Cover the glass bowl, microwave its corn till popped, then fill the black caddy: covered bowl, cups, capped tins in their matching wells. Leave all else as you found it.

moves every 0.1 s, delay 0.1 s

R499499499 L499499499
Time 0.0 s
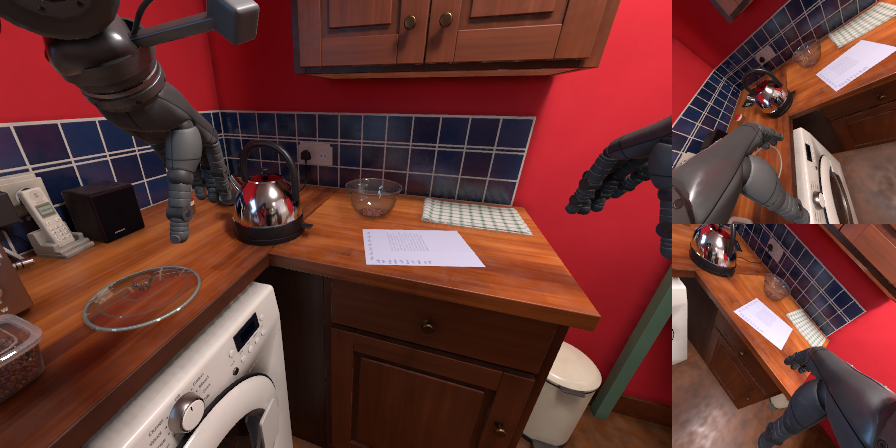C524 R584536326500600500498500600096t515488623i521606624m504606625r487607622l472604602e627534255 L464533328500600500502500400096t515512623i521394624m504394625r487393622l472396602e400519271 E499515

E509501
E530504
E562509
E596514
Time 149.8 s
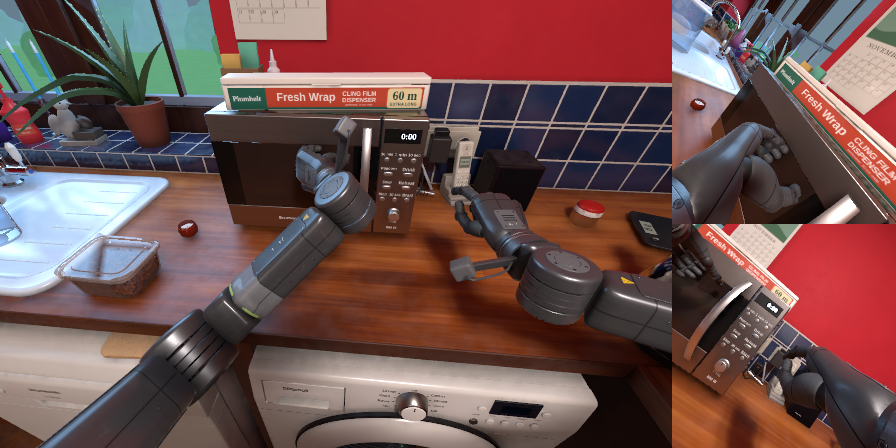C537 R564585361499571571499429571000t533578594i529609621m505540564r490538559l478537554e631564267 L499564393536517592593500463047t515484624i521423625m504423625r487422622l472420609e452599303 E500534

Lt500499500i501498501m500501500r500501500l500501500
L501502499t500496500i501500501
L500502486t501489499i500505500m500502500
L493502470498502500500t501481496i500511498m500505499e486514493
R498498499 L483501455498503501500t500502500i500501500m500500501e478518490
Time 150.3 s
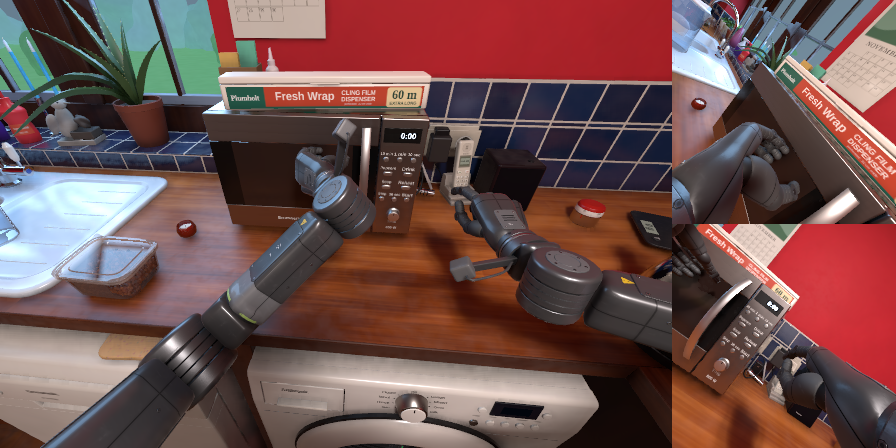C537 R564586361499571570500430571000t533578594i529609621m505540564r490538559l478537554e631564265 L498565386538518591592500462033t516474623i521427625m504425625r487423622l472421609e449602299 E500534

R489497497 L470502452496504502500e468519487
R478498497 L459504457494505503500t499512502m500498501e462516486
R465502499 L453506467492506503500m500499500e458512485
R455504501 L452508474492506504500e456509484
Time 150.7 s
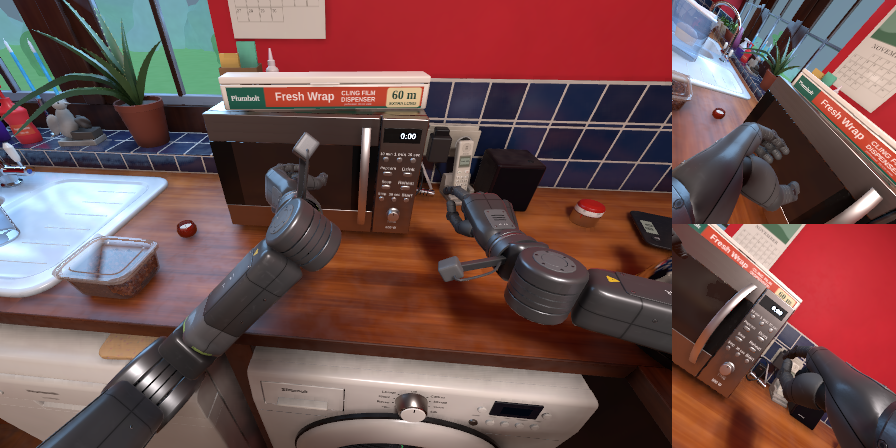C537 R556586361499571571499429571000t533578594i529609621m505540564r490538559l478537554e627565273 L484567369543526586590500455043t515482624i521424626m504424626r487423622l472421609e434609295 E500534

R448503502 L460506480494505503500e463505486
R446503504 L471504485495504502500
R457502515e464505537 L484501491497502502500
R473501530e471500527 L493499496
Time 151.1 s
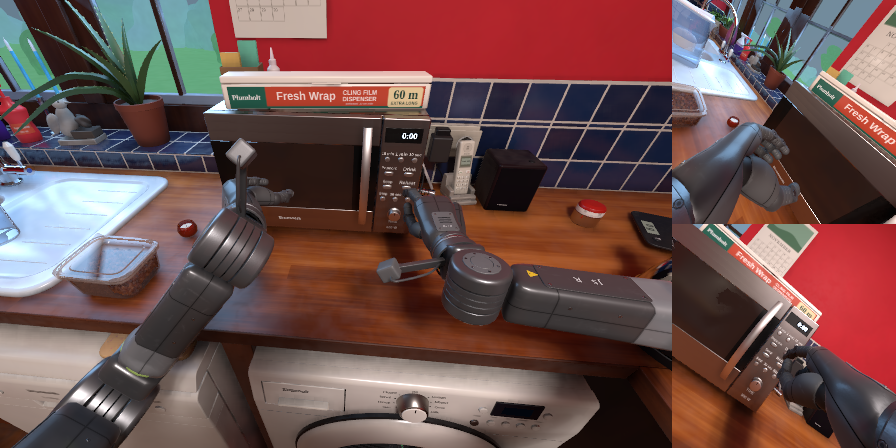C537 R536588364499571571499429571000t533578594i529609621m505540564r490538559l478537554e614568290 L472569363547534582587500450043t515482624i521424626m504424626r487423622l472421609e423611290 E500534

R488500533e482498516 L499499498
R497500526
R501499514
R501498504
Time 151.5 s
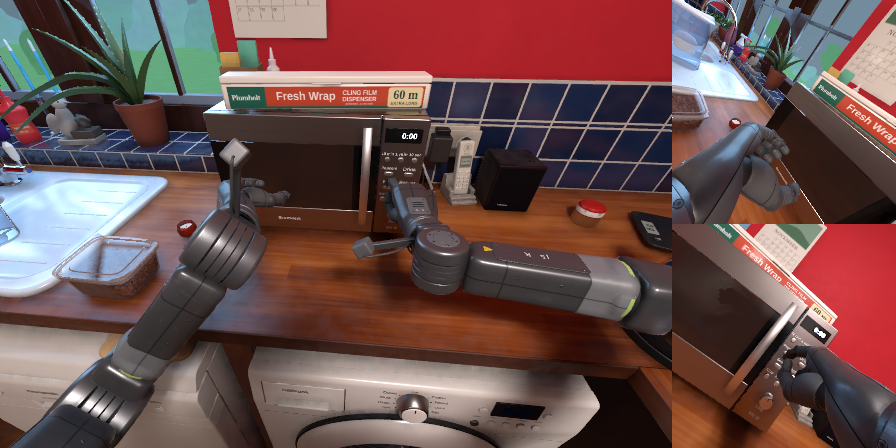C537 R533588375499571570499430571000t533578594i529609621m505540564r490538559l478537554e608568294 L472569363546534582587500450043t515482624i521424626m504424626r487423622l472421609e422611289 E500534

hold
hold
hold
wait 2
R500498497 L499499499
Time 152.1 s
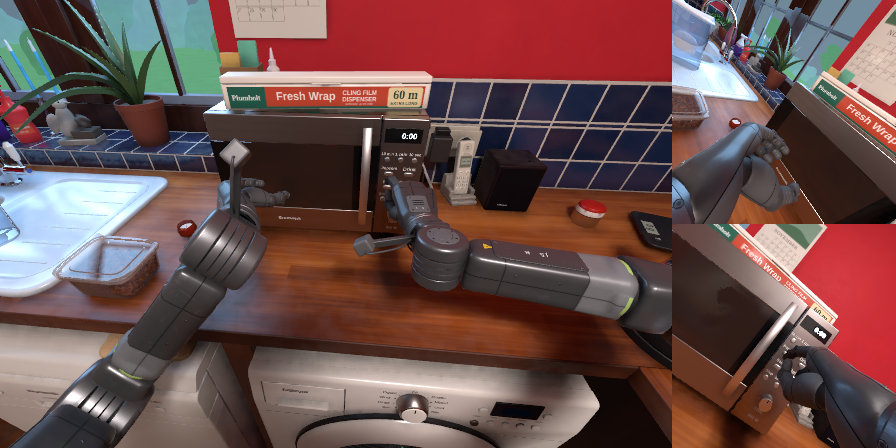C537 R533588375499571571499429571000t533578594i529609621m505540564r490538559l478537554e608568294 L472569363546534582587500450043t515482624i521424626m504424626r487423622l472421609e422611289 E500534

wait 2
L499499499
R499499499
hold
R500499503
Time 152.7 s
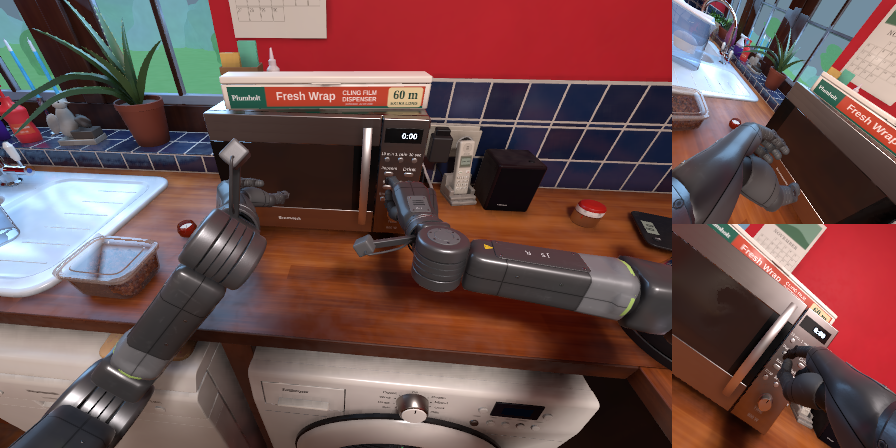C537 R533588375499571571499429571000t533578594i529609621m505540564r490538559l478537554e608568294 L472569363546534582587500450043t515482624i521424626m504424626r487423622l472421609e422611289 E500534

R502499508500501500500
R503500511
R502500510
R501499508
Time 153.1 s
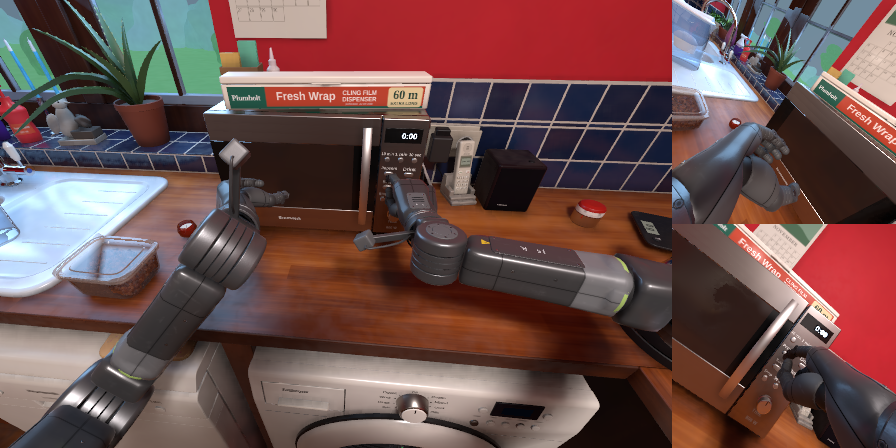C537 R534588379500571570500430571000t533578594i529609621m505540564r490538559l478537554e607568295 L472569363546534582587500450043t515482624i521424626m504424626r487423622l472421609e422611289 E500534

R501498507
R500498504
Ri500500501
R500499494
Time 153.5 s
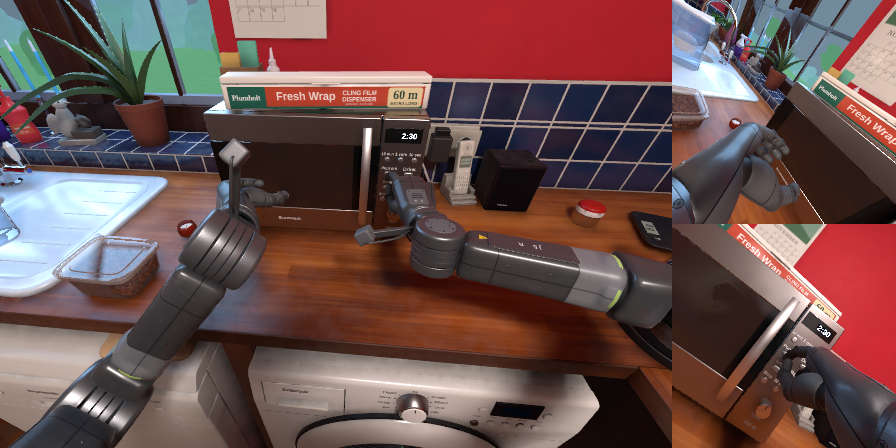C537 R534588381500571571500429571000t533578594i528607622m505540564r490538559l478537554e607568295 L472569363546534582587500450043t515482624i521424626m504424626r487423622l472421609e422611289 E500534

R499500484i500502500e505498497
R506509481i500503499
R516521485i500501499
R524531490
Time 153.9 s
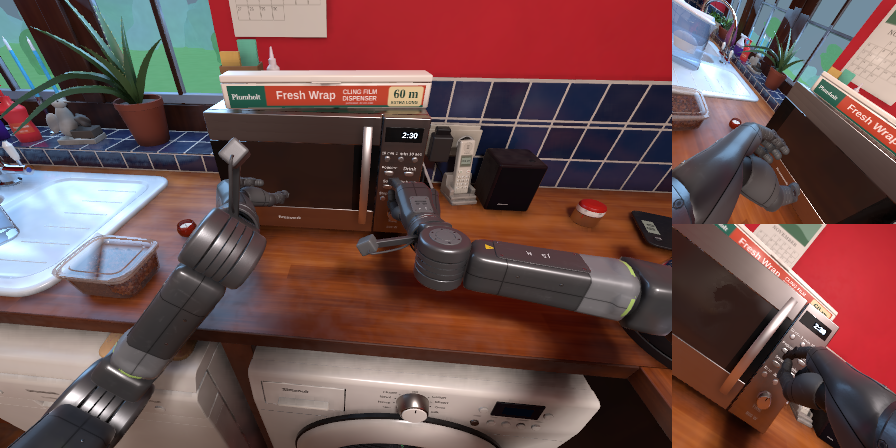C537 R537592375500571571500429571000t533578594i529610622m505540564r490538559l478537554e611570292 L472569363546534582587500450043t515482624i521424626m504424626r487423622l472421609e422610289 E500534

R525532493
R520525495e512508486
R514518497e507504491
R507509498
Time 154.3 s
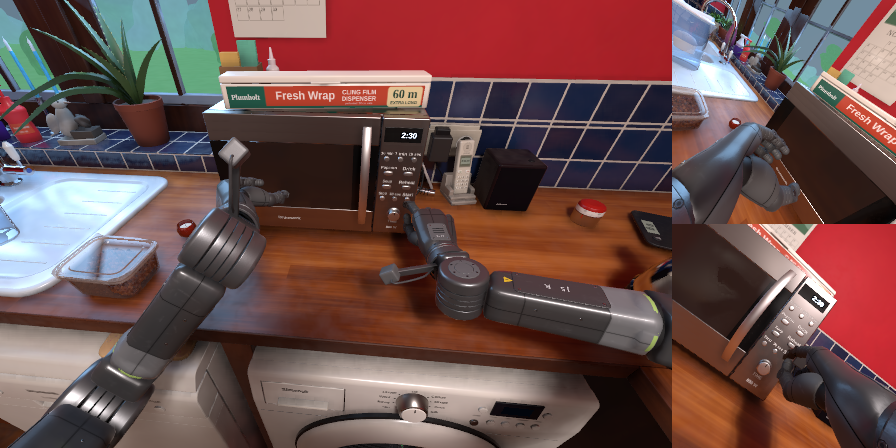C537 R546603373500571571500429571000t533578594i529610621m505540564r490538559l478537554e616574286 L472569363547534582587500450043t515482624i521424626m504424626r487423622l472421609e422611289 E500534

hold
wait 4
R499498499
hold
R499498499
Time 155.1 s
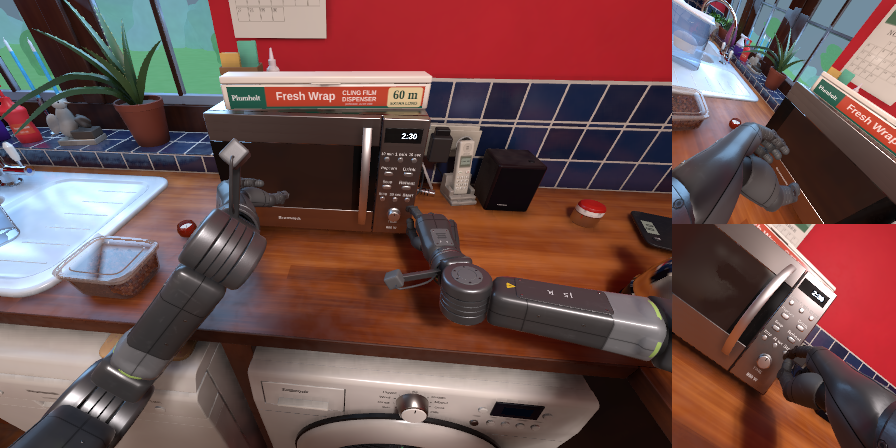C537 R546604373500571571500429571000t533578594i529610621m505540564r490538559l478537554e616575285 L472569363546534582587500450043t515482624i521424626m504424626r487423622l472421609e422611289 E500534

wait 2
R500499505
R500499511
R500499513
R500498510
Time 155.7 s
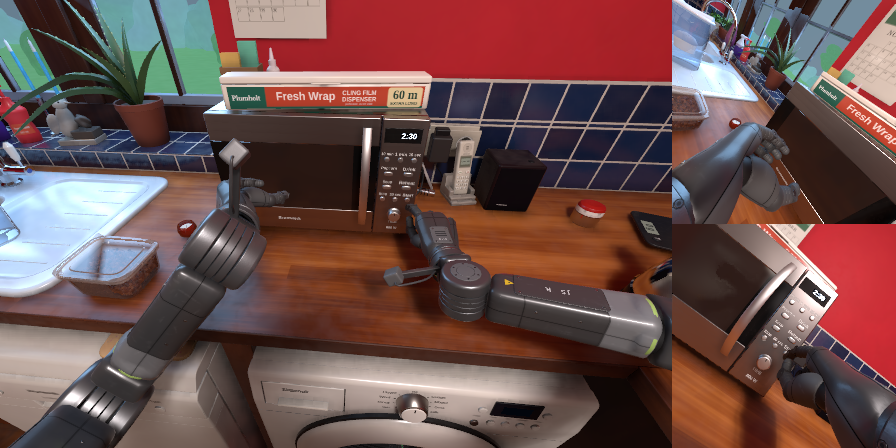C537 R547604376500571571500429571000t533578594i529610621m505540564r490538559l478537554e615575287 L472569363546534582587500450043t515482624i521424626m504424626r487423622l472421609e422611289 E500534

R501498508
R501498507
R500499504
R500500500i500501500
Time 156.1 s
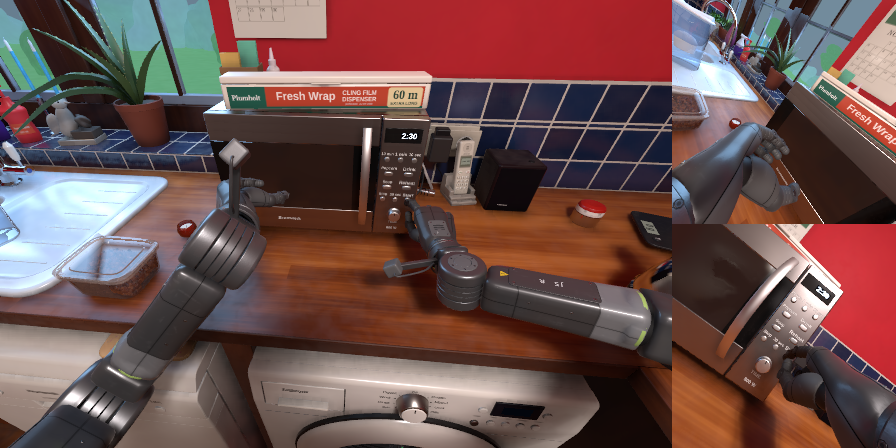C537 R547604380500571571500429571000t533578594i529608622m505540564r490538559l478537554e614575288 L472569363546534582587500450043t515482624i521424626m504424626r487423622l472421609e422611290 E500534

R499500489
R498497476i500502500e508496493
R496486463
R495474455
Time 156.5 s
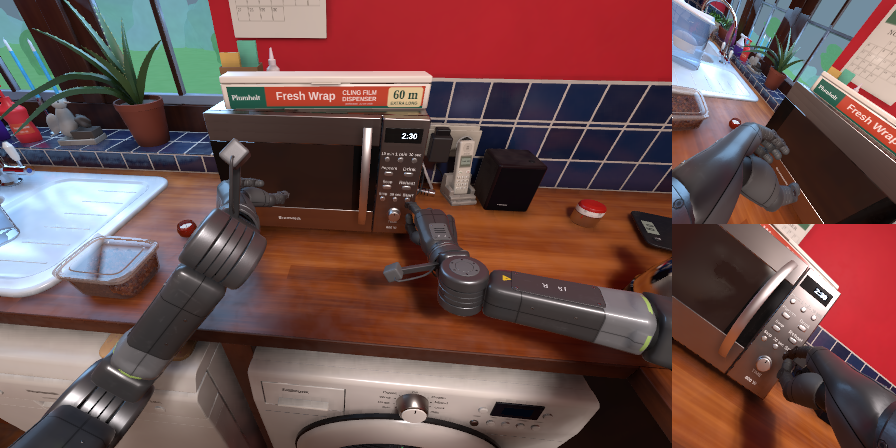C537 R546602371500571571500429571000t533578594i529610622m505540564r490538559l478537554e617574285 L472569363547534582587500450043t515482624i521424626m504424626r487423622l472421609e422611289 E500534

R495469453
R496470456e510487491
R497477466
R498484477
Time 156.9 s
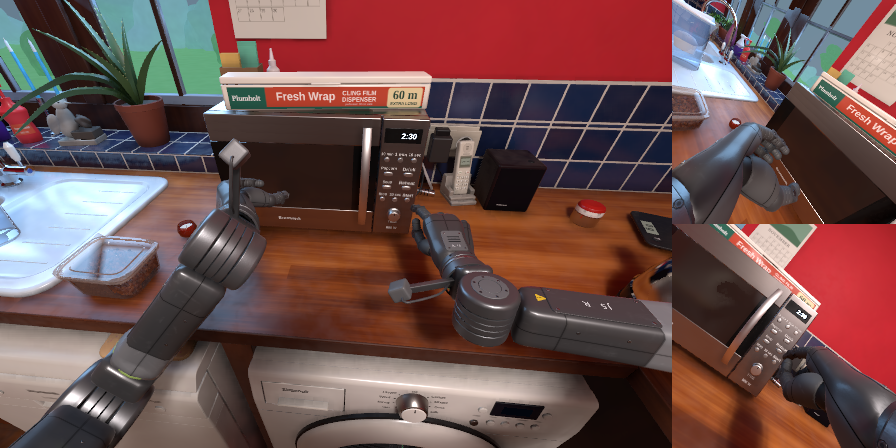C537 R545592356500570571500429570000t533578594i529610622m505540564r490538559l478537554e621569281 L472569363546534582587500450043t515482624i521424626m504424626r487423622l472421609e422611290 E500534

R498492488
hold
hold
R499498499
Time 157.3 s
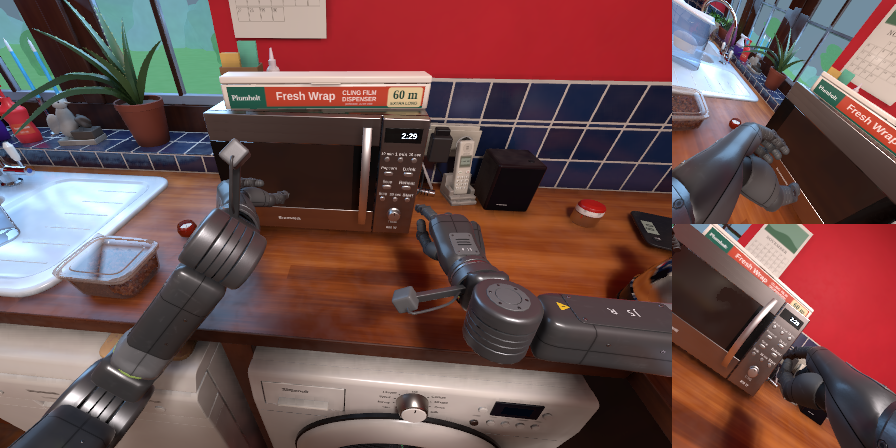C537 R545589351500571571500429571000t533578594i529610622m505540564r490538559l478537554e622569280 L472569363546534582587500450043t515482624i521424626m504424626r487423622l472421609e422611290 E500534

hold
hold
Rt500490511i499504497m500500506r500500501
Rt498455531i496511493m500510530r500500518l501498507
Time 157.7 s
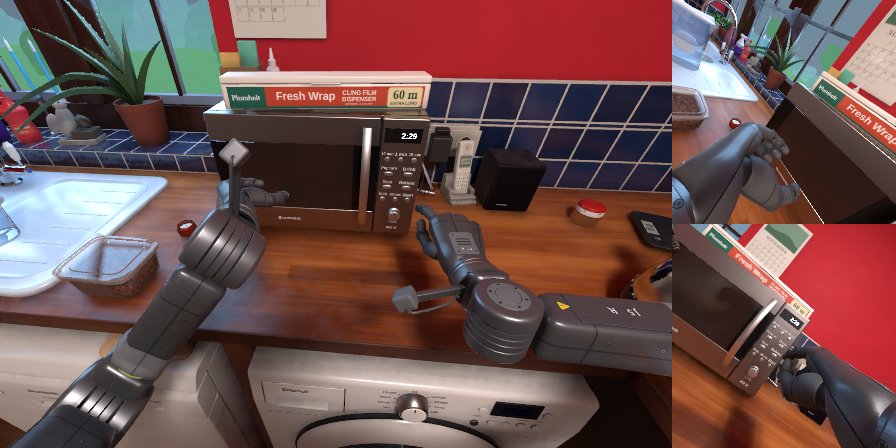C537 R544589351500571571500429571000t533576596i529611621m505540565r490538559l478537554e622569280 L472569363546534582587500450043t515482624i521424626m504424626r487423622l472421609e422611290 E500534

Rt489415527i494516488m499542549r498523548l499505533
Rt484406506i494516488m498578540r496570552l495541551
Rt485427486m499576517r497587529l488581529
Rt493459481r500568502l491582498
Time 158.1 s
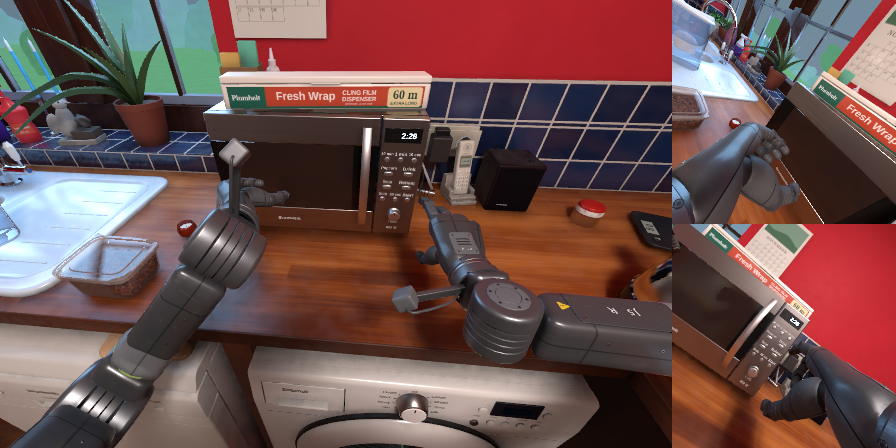C537 R544589351500571571500429571096t521491623i522627609m503594617r487576615l473554600e622569280 L472569363546534582587500450043t515482624i521424626m504424626r487423622l472421609e422611290 E500534

Rt498483488m500522493r501530491l496551479
Rm500510495r501514492l501518485
Rt500498498l501506493
Rr500505497
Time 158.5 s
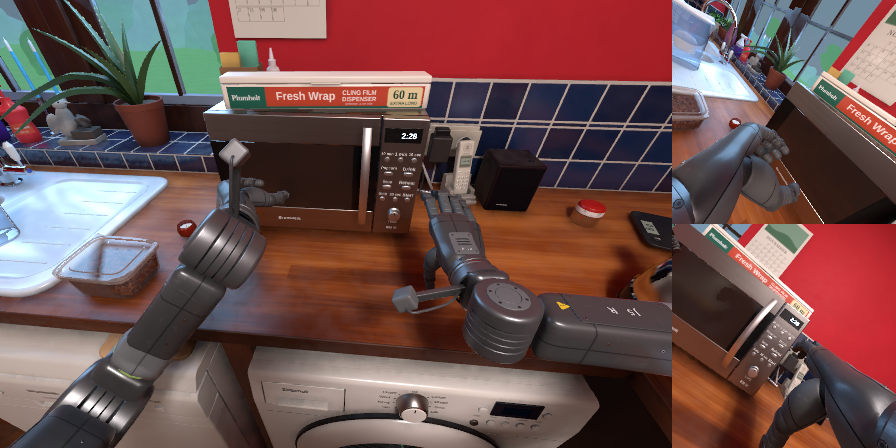C537 R544589351500571571500429571096t517464607i521630607m504629609r488628606l468623586e622569280 L472569363546534582587500450043t515482624i521424626m504424626r487423622l472421609e422611290 E500534

Le486488504
Rt497500499 Le474476507
R499499499t498500499 L499498499e470470508
Le473469507
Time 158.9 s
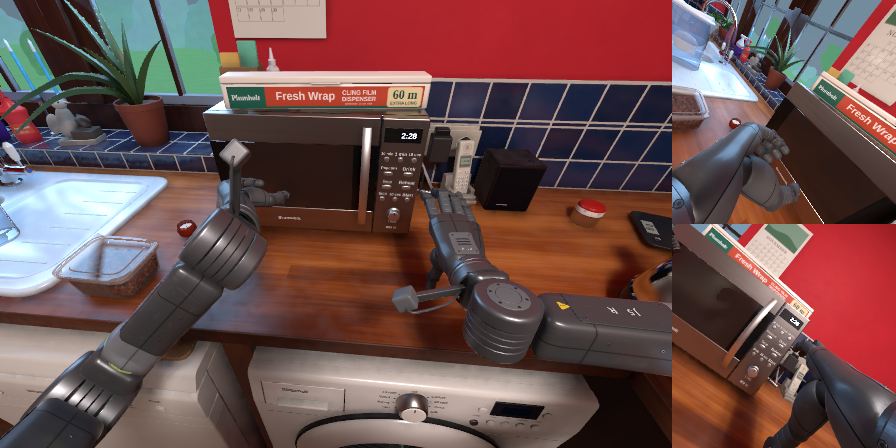C537 R544589351500571571500429571096t516464607i521630607m504631608r488631605l469625583e622569280 L472569363546534582587500451043t515482624i521424626m504424626r487423622l472421609e414603292 E500534

Le476469506
hold
L499499499e493491502
hold
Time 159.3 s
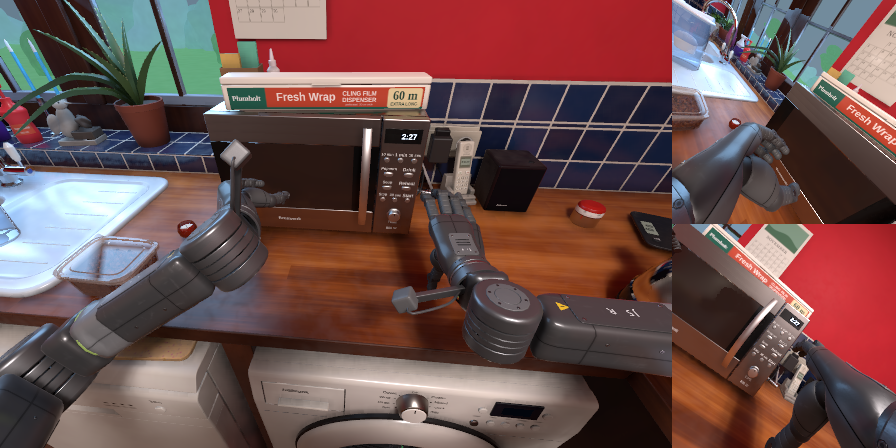C537 R544590351500571571500429571096t515464606i521630607m504631608r488631605l469625583e622569281 L472570363546534582587500451043t515482624i521424626m504424626r487423622l472421609e408595293 E500534

hold
hold
hold
hold
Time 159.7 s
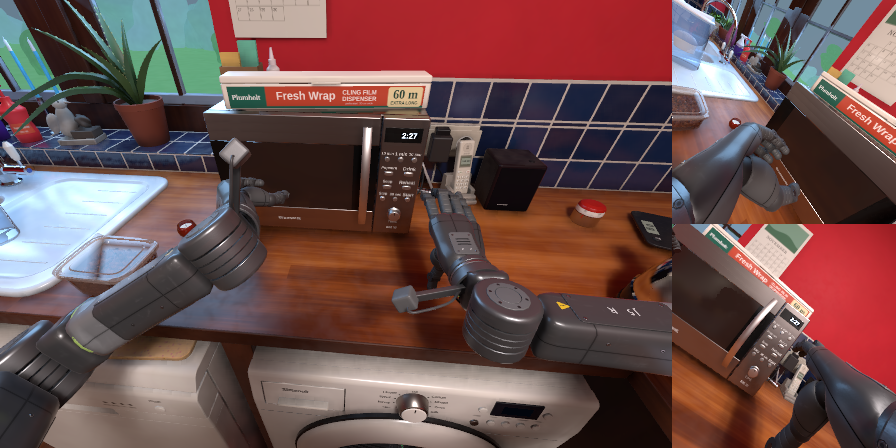C537 R544589351500571571500429571096t515464606i521630607m504631608r488631605l469625583e622569280 L472569363546534582587500451043t515482624i521424626m504424626r487423622l472421609e407594293 E500534

hold
hold
hold
hold
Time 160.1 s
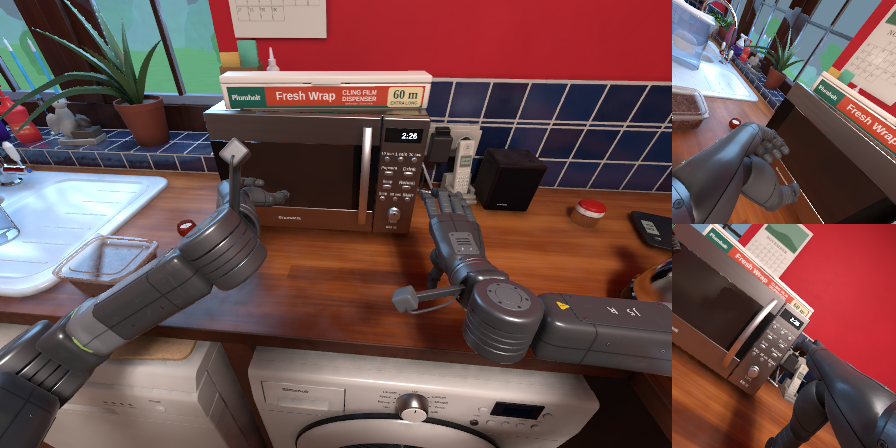C537 R544589351500571571500429571096t515464606i521630607m504631608r488631605l469625583e622569280 L472569363546534582587500450043t515482624i521424626m504424626r487423622l472421609e407594293 E500534

hold
hold
hold
hold
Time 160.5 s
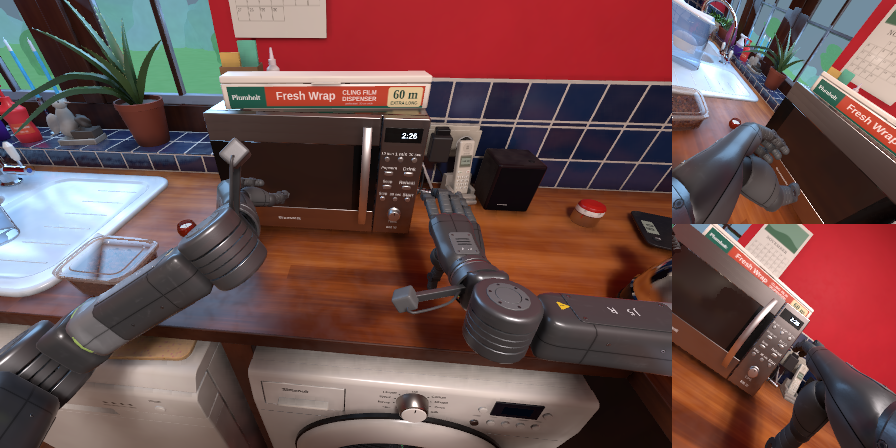C537 R544589351500571571500429571096t515464606i521630607m504631608r488631605l469625583e622569280 L472569363546534582587500450043t515482624i521424626m504424626r487423622l472421609e407594293 E500534

hold
hold
hold
hold
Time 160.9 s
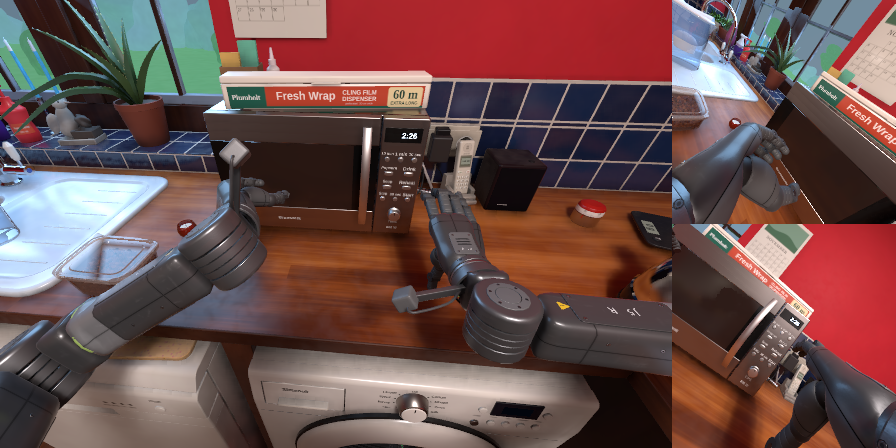C537 R544589351500571571500429571096t515464606i521630607m504631608r488631605l469625583e622569280 L472569363546534582587500450043t515482624i521424626m504424626r487423622l472421609e407594293 E500534

hold
hold
hold
hold
